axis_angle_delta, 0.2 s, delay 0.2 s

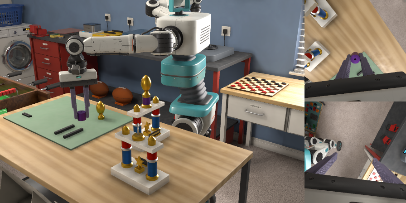R 138 -507 1093, 0 0 -100, 0 -100 0, 128. L 205 694 1020, 0 0 -100, 75 66 0, 30. Base. Camera -508 1646 1506, 38 -85 -35, -92 -40 -1

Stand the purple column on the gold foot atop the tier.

right position: 0.0 0.0 0.0
left position: -9.4 2.8 3.1; rotation: -0.04 0.95 0.31 0.3; gripper: 0.0
